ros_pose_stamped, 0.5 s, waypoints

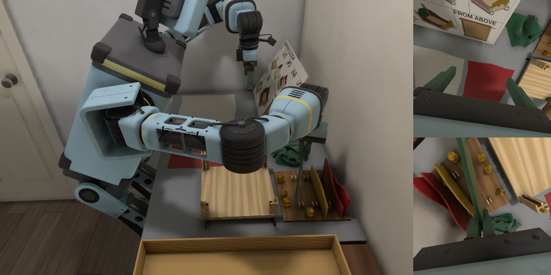R 576 -187 885, -1 0 -100, -93 36 1, 6. L 437 130 1010, -1 1 -100, -1 -100 -1, 110. Base. Camera 318 -961 1527, -4 81 -58, 100 0 -7
right_pose: {position: {x: 0.5762, y: -0.1872, z: 0.8847}, orientation: {x: 0.565, y: -0.825, z: -0.001, w: 0.003}}
right_gripper: {position: 0.0055}
left_pose: {position: {x: 0.4372, y: 0.1295, z: 1.0105}, orientation: {x: -1.000, y: 0.005, z: 0.003, w: 0.003}}
left_gripper: {position: 0.1100}
base: {forward: 0.0000, left: 0.0000, turn_left: 0.000}

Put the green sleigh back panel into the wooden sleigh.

right_pose: {position: {x: 0.5388, y: -0.1712, z: 0.9596}, orientation: {x: 0.455, y: -0.890, z: 0.003, w: 0.006}}
right_gripper: {position: 0.0000}
left_pose: {position: {x: 0.4372, y: 0.1296, z: 1.0103}, orientation: {x: -1.000, y: 0.005, z: 0.003, w: 0.003}}
